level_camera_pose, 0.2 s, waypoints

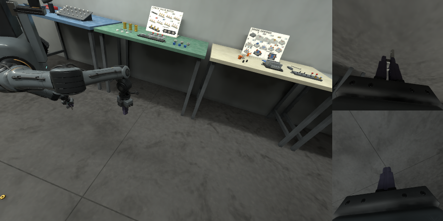R -177 638 712, 0 100 0, 81 0 -59, 0. L -866 1055 1187, -8 90 42, -95 6 -30, 12. Base. Camera 1232, 10 63 77, 99 -16 0
R456659428500600500581500441000 L284764547492590542405506470012 B500500500

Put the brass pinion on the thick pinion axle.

L284764547492590542405506470000 B500500441
